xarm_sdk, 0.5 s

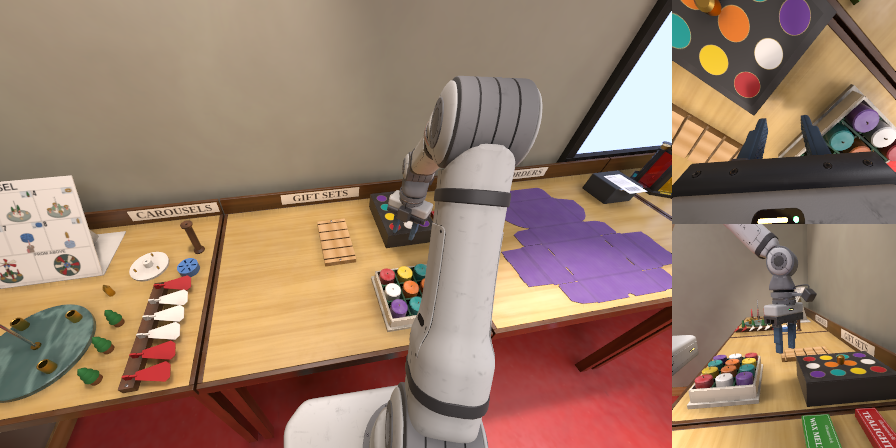R 560 -145 106, -1 0 -100, -69 -72 1, 42. Base. Camera 5 139 705, 71 -10 -69, -14 -99 0
arm.set_servo_cartesian([560.1, -144.9, 106.0, 179.6, 0.7, -43.7])
arm.set_gripper_position(325)
base.move(0.0, 0.0, 0.0)

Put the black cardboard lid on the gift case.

arm.set_servo_cartesian([685.9, -188.3, 111.0, 179.7, 0.3, -43.7])
